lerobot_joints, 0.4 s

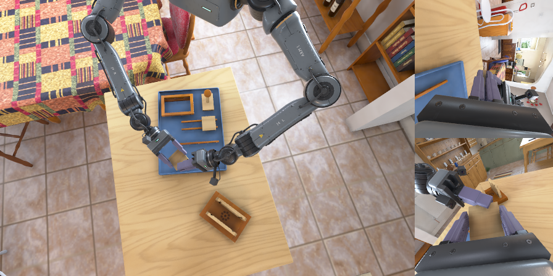R joints 69 4 -110 61 8 17 -90, 568 222 171, 19 94 -29, 94 -26 -24, 66. L joints 61 66 -94 95 -1 14 -37, 587 255 175, 61 -68 -42, 8 -47 88, 7. Torso joints 725. Base. Camera 672 434 1079, -26 -16 -95, -53 85 0
{"right_j1.pos": 69.3, "right_j2.pos": 4.5, "right_j3.pos": -110.2, "right_j4.pos": 61.3, "right_j5.pos": 8.3, "right_j6.pos": 16.8, "right_j7.pos": -89.7, "right_grip.pos": 70, "left_j1.pos": 61.1, "left_j2.pos": 66.0, "left_j3.pos": -93.9, "left_j4.pos": 94.9, "left_j5.pos": -0.6, "left_j6.pos": 13.6, "left_j7.pos": -37.3, "left_grip.pos": 8, "t1.pos": 725.3, "forward.pos": 0.0, "left.pos": 0.0, "turn_left.pos": 0.0}

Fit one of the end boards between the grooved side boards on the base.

{"right_j1.pos": 69.3, "right_j2.pos": 4.5, "right_j3.pos": -110.2, "right_j4.pos": 61.3, "right_j5.pos": 8.3, "right_j6.pos": 16.8, "right_j7.pos": -89.7, "right_grip.pos": 85, "left_j1.pos": 61.1, "left_j2.pos": 66.0, "left_j3.pos": -93.9, "left_j4.pos": 94.9, "left_j5.pos": -0.6, "left_j6.pos": 13.6, "left_j7.pos": -37.3, "left_grip.pos": 1, "t1.pos": 725.3, "forward.pos": 0.0, "left.pos": 0.0, "turn_left.pos": 0.0}
